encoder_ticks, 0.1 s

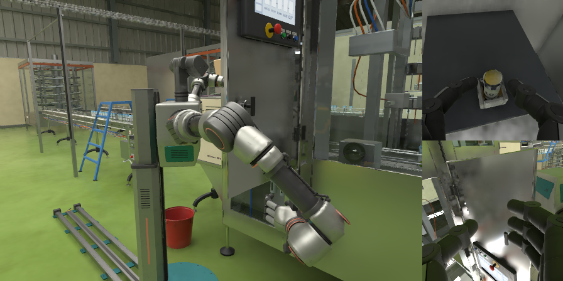R joints -61 112 7 71 -157 -106 136, 382 -488 899, -1 100 1, -100 -1 5, 36, tips 0 -27 145, 23 26 147, 0 26 147, -23 27 147. L joints -10 126 8 110 -114 46 -13, 599 521 1077, 75 35 -56, 42 -91 0, 35, tips 0 27 145, 23 -102 129, 0 -26 146, -23 -98 133. Torso joints 600. Base. Camera 144 -1308 1248, 3 98 -17, 100 -3 -2
1356,3322,2127,2851,258,841,3594,36,0,-27,145,23,26,147,0,26,147,-23,27,147,1931,3481,2138,3300,748,2572,1905,35,0,27,145,23,-102,129,0,-26,146,-23,-98,133,600,0,0,2048

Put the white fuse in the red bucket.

1355,3322,2128,2851,258,841,3594,36,0,-28,145,23,26,147,0,26,147,-23,26,147,1931,3481,2139,3300,747,2572,1905,29,0,23,145,23,-103,129,0,-22,146,-23,-102,129,600,0,0,2048
